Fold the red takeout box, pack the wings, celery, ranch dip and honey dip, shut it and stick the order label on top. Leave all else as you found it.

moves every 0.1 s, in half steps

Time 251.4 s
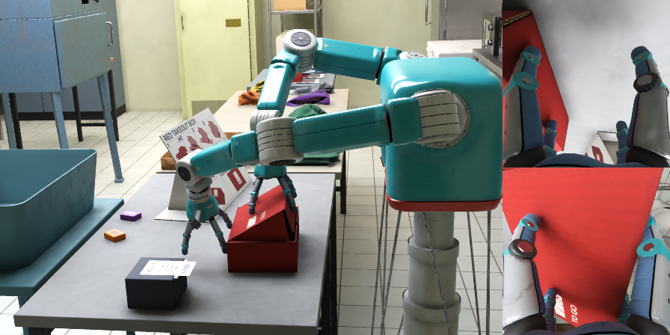C516 R505645671503600500565498424126t500427623i575500622m500575622r427500623e529553726 L463663656508596525423522440126t500572623i573500623m500429624r427500623e510586597

R507530499500500516500i496500501
R510530499502502524500m500497501 Lm500497499
R514532501503502529500i495500502m500496501 Lm500496499
R513526502503500519500t500501501i494500503m500494502r502500501e501490473 Lm500495498
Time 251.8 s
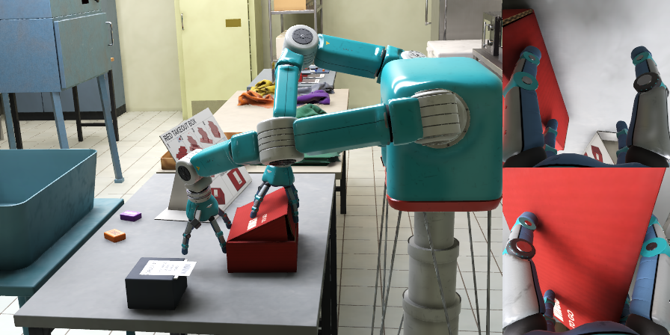C516 R507650670484599501564511424126t500425622i576500621m500577621r425500622e530550723 L464663656508596525423522440126t500572624i573500623m500430624r427500623e510586597

Rt500503502i493500504m500493503e500498484
R507516502500500497500i492500504m500492503r504500502 Lm500495498
Rt500504502i491500504m500491504r505500503 Lm500494498
R505514503t500505502i490500504
R505504503t500506502i490500504m500490504r506500503 Lm500494497
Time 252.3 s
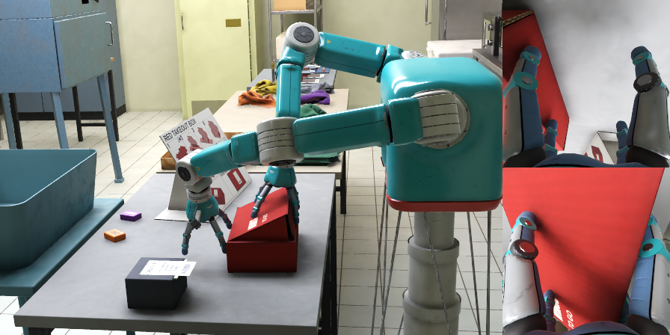C516 R507650670482598501564512424126t500424622i576500622m500576621r424500622e530548721 L463663656508596525423522440126t500572624i573500623m500429624r427500623e510586597

R504494502500498494500i489500504r507500503
R501490502499498493500t500506502m500490504 Lm500494497
R496488501498498491500t500505502i492500502r507500502 Lm500494497
R490492501499498490500i494500502
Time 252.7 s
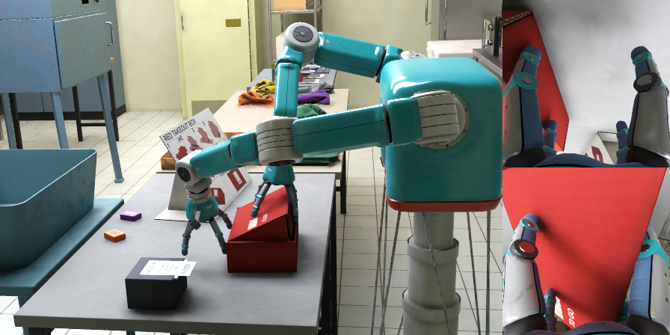C516 R506648670486599500565509425126t500428623i570500624m500569624r427500623e530549723 L463663656508596525423522440126t500572624i573500623m500428623r427500623e510586597

R484498500501500489500m500497502r506500502
R487502500501500492500i496500501m500498501 Lm500493497
Rm500498501 Lm500491496
Ri497500502m500498501 Lm500490496
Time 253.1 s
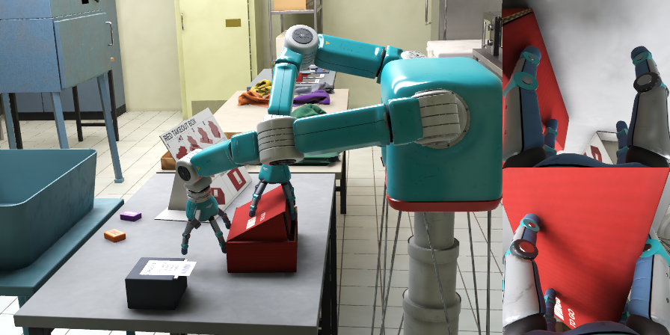C516 R505648670491600500566507425126t500428623i570500624m500570624r427500623e530550724 L463663656507597525423522440126t500572624i573500623m500431624r427500623e510586597

R496504501i497500502
R496506501500500497500m500499501 Lm500489495
R496512501500498500500i496500501 Lm500488495
R496518501501498504500 Lm500488494
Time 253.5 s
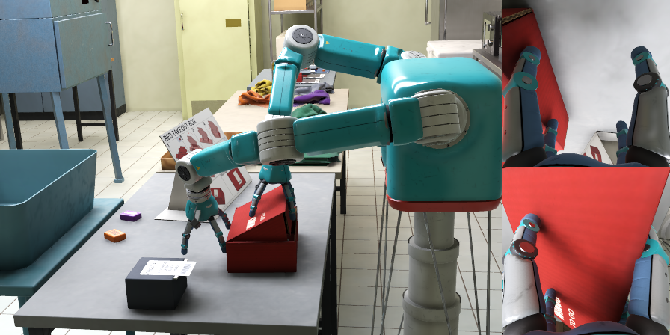C516 R505648670490599500566507425126t500427623i572500623m500572624r427500623e530550724 L463663656507597525423522440126t500572624i573500623m500431624r427500623e510586597

R498522501501498507500m500497501 Lm500487494
R504524502501498507500i496500502 Lm500486494
Rm500496501 Lm500485493
R500512503r507500503
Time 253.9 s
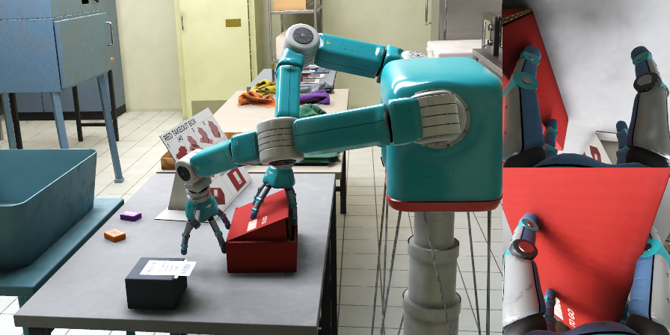C516 R506651670482598501566513426126t500427623i572500623m500572624r426500623e530549721 L463663655507597525424521439126t500572624i573500623m500430625r427500623e510586597

R498510501i496500502m500498500 Lm500485492
hold
Lm500484492
R504504502500498497500e500498494 Lm500483492
R517494501501498502500r508500503e504486489
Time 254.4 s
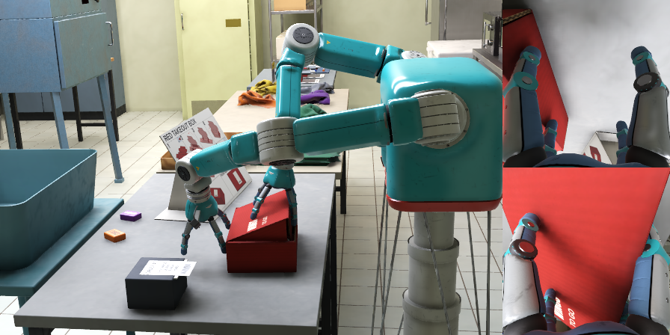C516 R506651670481598501565513425126t500427623i573500623m500572623r427500623e530548720 L463663655507597525423521439126t500572624i573500623m500430624r427500623e510586597

R521474500t500505502i495500502m500499501e507478502 Lm500484492
R517450501501498492500e510472518 Lm500487492
R501432502500500484500t500499500r502500501e511474528 Lm500492495
R482424500499500474500t500497499m500501500r496500499e509484535 Lm500494496
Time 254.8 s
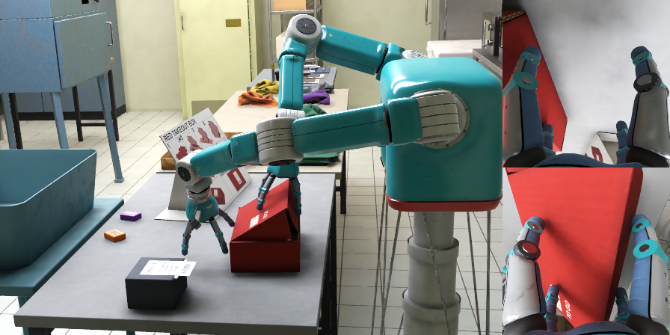C516 R509644670483598501566512426126t500431625i572500624m500572624r433500625e532542723 L463663656508597525423522440126t500572624i573500623m500420620r427500623e510586597

R463448500499498477500t500496499r494500498 Lm500496497
R450492500498498488500i497500501 Lm500497498
R462522501t500499499 Lm500499499
R487534500i496500501 Lm500499499
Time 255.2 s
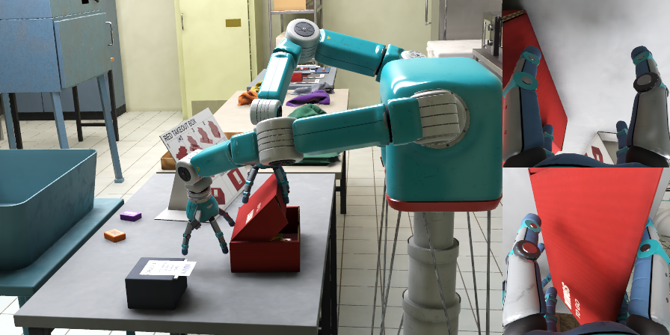C516 R501637671495600500567503426126t500427624i573500623m500573623r428500624e531547726 L463663656508597525423522440126t500572623i573500623m500421620r427500623e510586597

R502538499m500499500 Lm500501500
R503544500
R498544501i494500502m500497501 Lm500497499
R494540502i493500503m500496502e494520487
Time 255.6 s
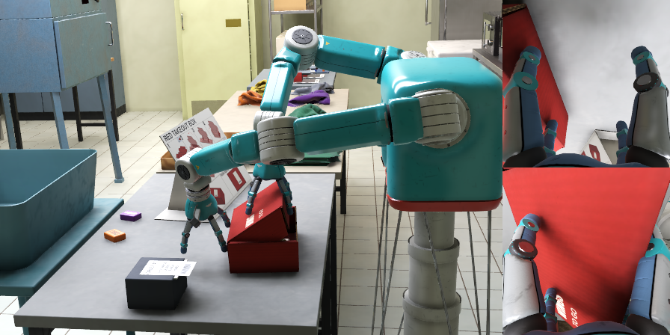C516 R503645670495600500568503427126t500428623i574500622m500576622r428500624e529552724 L463662656507596526424522439126t500572623i573500623m500430623r427500623e510585597

R493536501m500495502 Lm500491497
R493536504m500494503r502500500 Lm500489496
R491540502m500493503r503500501 Lm500486495
R491544502t500504502i492500503m500493503r504500501 Lm500483494
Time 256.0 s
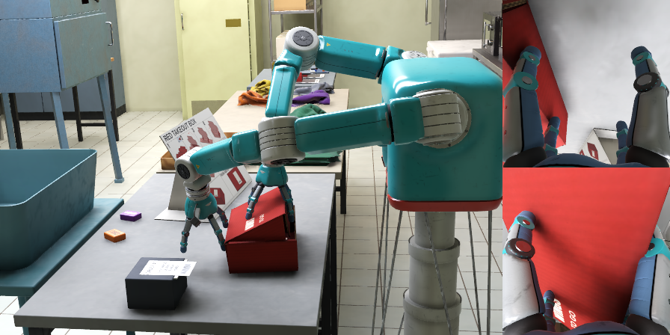C516 R503650670490599500568507427126t500423621i575500622m500576622r423500621e529552722 L462661656506596526425522438123t500572624i573500623m500436626r427500623e510585598

R493540504t500506503i492500504r506500503 Lm500481493
R497496500500500497500t500508504i491500504m500492503r509500504 L497500500500500500500m500480491
Rt500510505r510500504 Lm500478489
Rt500509504i490500504m500492503r509500504 Lm500482489
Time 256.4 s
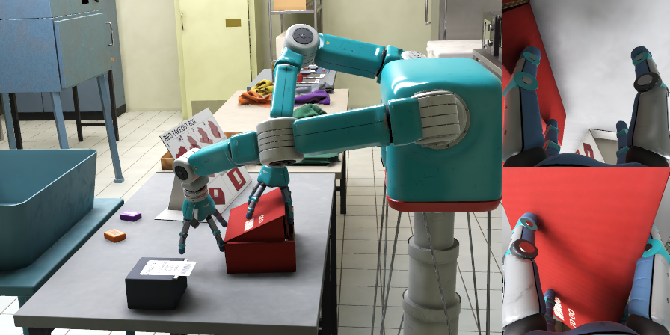C516 R503650670484599501568511427126t500426623i574500623m500573623r425500622e530550721 L461662655506596527427523436126t500572624i573500623m500429625r427500623e510586598

R498504501r508500503 Lm500484490
Rr509500504 L508498503m500484489
Rt500508503 Lm500483488
R498510501499502496500r510500504 Lm500483487
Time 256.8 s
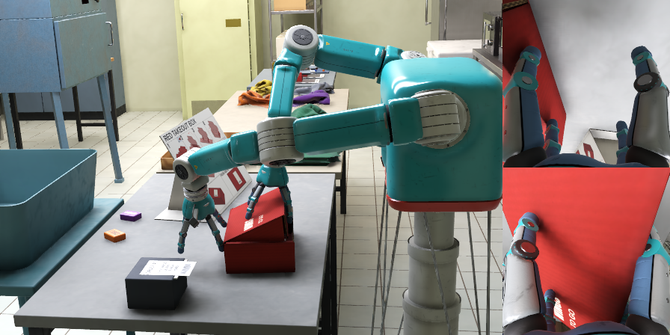C516 R503650670486599500568510427126t500426623i573500623m500572623r425500622e529550722 L461661655505596526426522436126t500572623i573500623m500429625r427500623e510585598

R501514502499502498500t500509502i491500503 Lm500484487
R503516500500500500500r510500503
R503518500500500500500r511500503 Lm500483490
R501518502500502500500t500510503m500495503r511500504 Lm500484492
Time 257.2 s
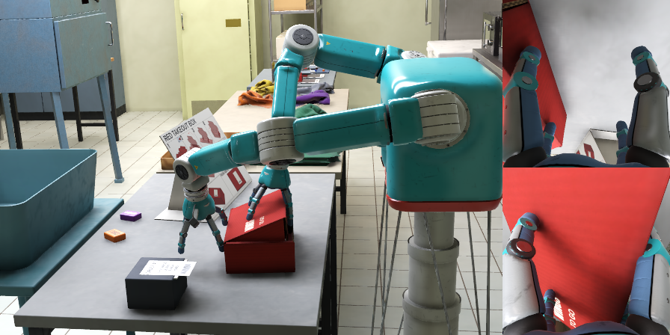C516 R503651670483598500568512427126t500426622i572500623m500572623r425500622e530550720 L461662656505596526426521436126t500572623i573500623m500428620r427500623e510585598

R501516502500502500500r512500504 L506496500m500484493
R501514502t500511504 L500482494500504497500
Rr513500504 L493464485m500484494
L488448461503502500500m500498501
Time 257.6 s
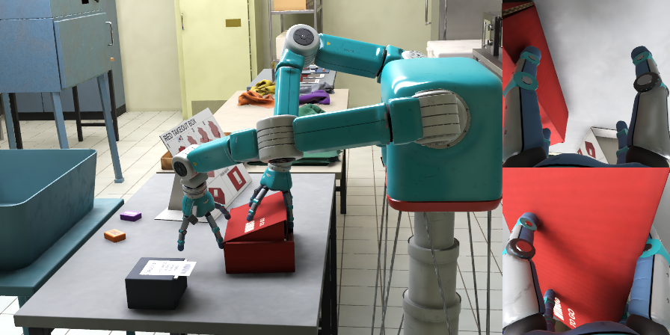C516 R503652670479598500567515427126t500426622i572500623m500573623r426500622e530550719 L461659655507596526426522437126t500572623i573500623m500416616r427500623e510584596

Rt500512504r513500505 L491444434507500502500m500511508
Ri493500503m500493502r514500505 L497442419508498503500m500514508e489444391
Rt500513505m500492502 L501442418508498503500e500446395
Rr515500505 L521448427508500503500m500506503e507450397
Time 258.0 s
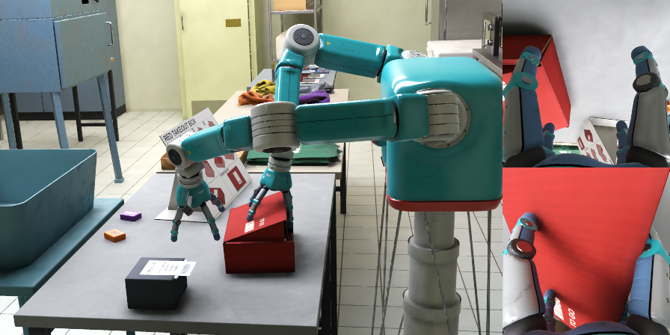C516 R503652670479598500567515427126t500426622i572500623m500573623r426500622e530550719 L459647640504595530426523437126t500572623i573500623m500423621r427500623e507572574

Rt500513505 L547458439507500502500
Rt500514505r515500505 L571472463
Rt500514504m500495502r516500505 L590488489
L596498502e517466462
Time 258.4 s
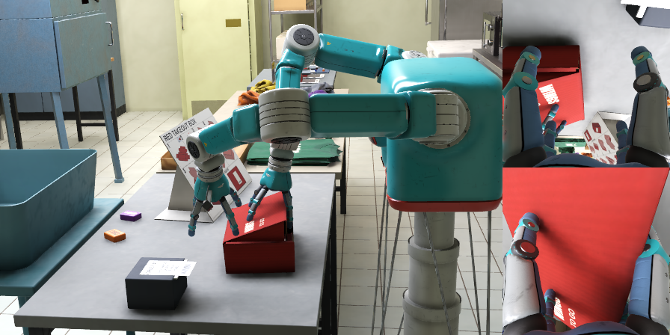C516 R503652670478598501567515427126t500426623i572500624m500571623r426500622e530550719 L471639629502594534426524438126t500572624i573500623m500427623r427500623e512563556

Rt500514504i494500502r516500505 L595504503e515464474
Rt500515504m500495502 L578518502e508484485
Rm500496502r517500505 L554532501
L528528502
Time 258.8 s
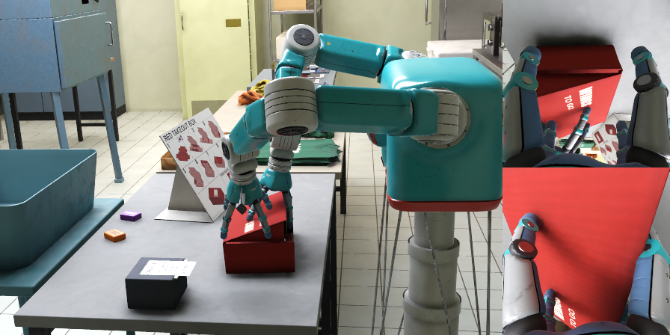C516 R503652670478598501567515427126t500427623i571500624m500571623r426500622e530550719 L490642630502594534426525438126t500572624i573500623m500427623r427500623e514559552

L510512502
Rt500515504r518500505 L500502500500500500500
Ri495500502
Rt500516504
hold
Ri495500502r518500506
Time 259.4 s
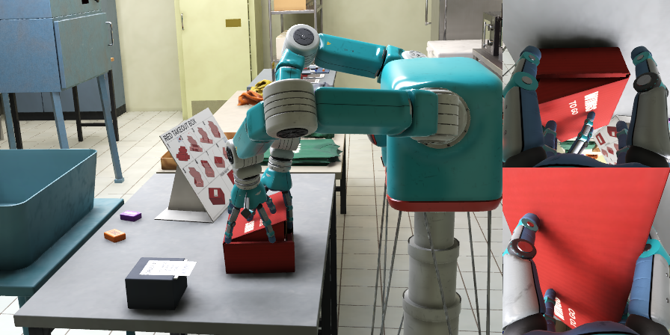C516 R503652670478598500567515427126t500427623i572500623m500572623r427500623e530550719 L492645630503594534426525438126t500572624i573500623m500427623r427500623e513560552

Rr519500506 L496500498
Rt500516505m500496501
L497498500
Ri496500502 L498498501
